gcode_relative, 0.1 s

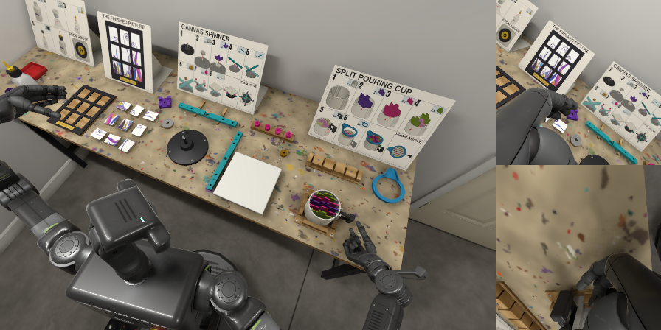R 369 -579 63, 92 38 -10, -9 -3 -99, 33, tips 15 13 124, 15 80 126, 6 43 74, -10 40 64, -22 40 59. L 446 364 383, 42 -78 -47, -84 -53 13, 96, tips 15 12 123, 21 -106 124, 4 -106 125, -13 -107 122, -28 -104 102. Camera 99 -282 899, 45 12 -88, 23 -97 -2

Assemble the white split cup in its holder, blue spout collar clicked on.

T1 G91 G1 X-2.9 Y-2.1 Z21.9 A-0.6 B-0.1 C0.4 S33.5
T1 M100 (ring) 0.0 0.0 1.4
T1 M100 (little) 0.8 -0.9 0.5
